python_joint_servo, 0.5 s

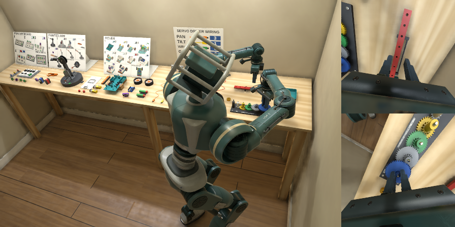R joints 90 -7 -98 55 -85 84 -114, 510 82 57, -1 -1 -100, 6 100 -1, 14. L joints 85 33 -78 57 81 -95 -25, 602 280 94, 0 0 -100, 75 66 0, 33. Torso joints 324. Base. Camera -378 -743 1067, 26 71 -66, 88 -45 -14
right.servo_j([1.575, -0.126, -1.711, 0.963, -1.482, 1.468, -1.994])
right.gripper.move(0.014)
left.servo_j([1.479, 0.575, -1.363, 1.001, 1.417, -1.663, -0.440])
left.gripper.move(0.033)
torso.move(0.324)
base.move(0.000, 0.000, 0.000)

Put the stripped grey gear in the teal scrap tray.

right.servo_j([1.655, -0.063, -1.663, 0.998, -1.442, 1.543, -2.022])
right.gripper.move(0.007)
left.servo_j([1.478, 0.575, -1.363, 1.006, 1.417, -1.665, -0.430])
